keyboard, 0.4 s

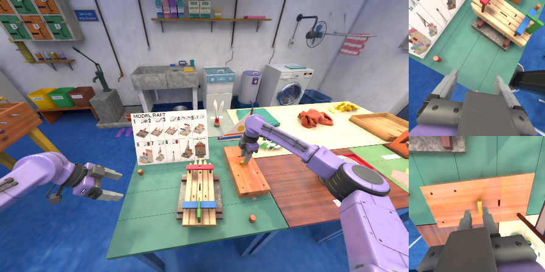R 212 535 477, 0 100 -1, -21 1 98, 27. L -327 470 275, 48 85 24, 46 0 -89, 85. Base. Head -2 39. Camera 654, 0 63 77, 100 0 0

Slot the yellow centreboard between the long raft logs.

R> d2 f8 w2 e2
